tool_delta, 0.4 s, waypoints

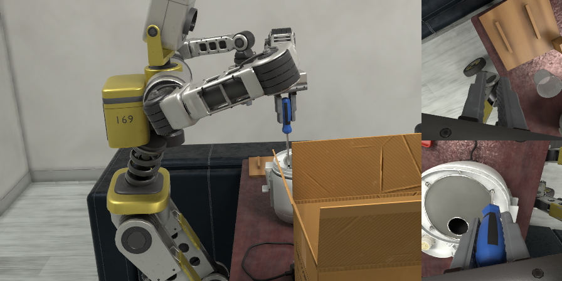R 170 497 1562, 3 100 0, -97 3 -24, 24. L 83 574 2014, -1 100 0, 72 0 -70, 15. Base. Camera 817, -2 33 94, 100 7 0

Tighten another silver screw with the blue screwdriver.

R497500505499502603476 L500500500 B500500500
